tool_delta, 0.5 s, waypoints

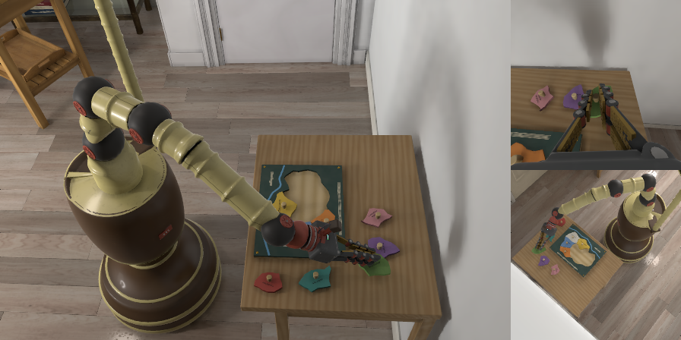R 209 1150 644, 84 55 2, 2 0 -100, 13. Camera 1239, -6 77 64, 100 8 0

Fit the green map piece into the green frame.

R480442466442500537487
